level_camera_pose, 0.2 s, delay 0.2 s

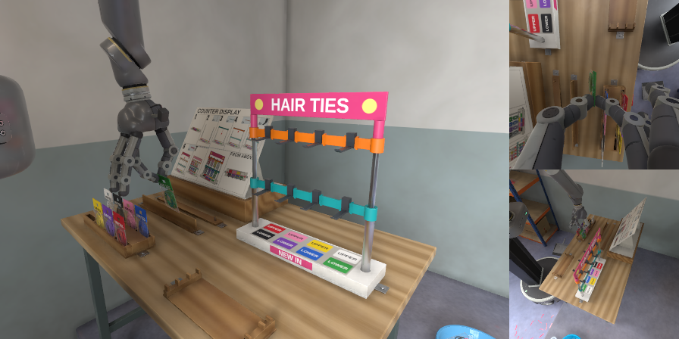R -241 182 676, 14 99 1, -69 11 -71, 0, tips 0 -11 175, 30 97 176, 0 9 178, -30 95 176. Base. Camera 375, 0 25 97, 100 1 0
R440546419514599501431511429000t500500500i500500500m500500500r500500500 B500500500

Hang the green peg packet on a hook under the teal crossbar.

R463548407521598506431519430000t500510495m500483491
